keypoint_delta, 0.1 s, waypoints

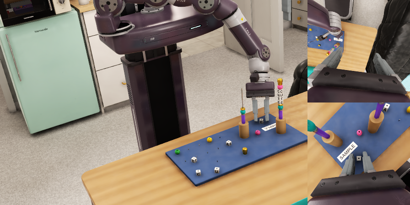R 265 750 1314, -10 86 -50, -98 0 20, 26. L 427 429 1416, 0 100 0, 92 0 40, 94. Base. Camera 778, -6 43 90, 99 15 0

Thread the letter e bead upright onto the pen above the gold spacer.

R500500500501500499501500499 L500500500501500500501500500 B500500500
